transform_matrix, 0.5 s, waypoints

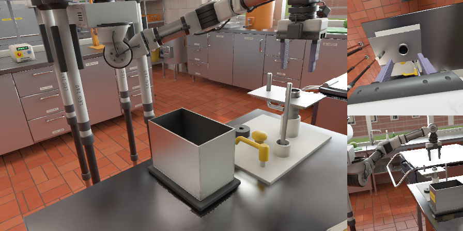R 781 295 1146, 2 0 -100, 99 13 2, 66. Camera 1186 -376 1330, -77 49 -40, 56 83 -7
matrix: -0.134 0.991 0.021 0.781 0.991 0.134 0.003 0.295 0.000 0.021 -1.000 1.146; gripper: 0.066

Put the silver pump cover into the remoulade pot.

matrix: -0.142 0.990 0.022 0.777 0.990 0.142 0.005 0.298 0.001 0.022 -1.000 1.068
